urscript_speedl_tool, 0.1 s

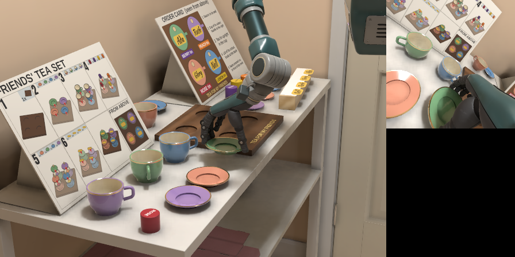R 65 597 1431, -3 100 2, -86 -3 50, 91, tips 16 -9 124, 21 97 125, 4 98 125, -12 94 121, -28 92 108. Base. Camera 1433, -1 36 93, 100 2 0

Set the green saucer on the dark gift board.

speedl(in_tool([-0.085, 0.139, -0.089, -0.06, 0.03, 0.32]), a=5)
rq_move(52)
set_thumb([0.000, 0.000, 0.000])
set_index([0.000, 0.000, 0.000])
set_middle([0.000, 0.000, 0.000])
set_ring([0.000, 0.000, 0.000])
set_little([0.000, 0.000, 0.000])
set_base([0.000, 0.000, 0.00])
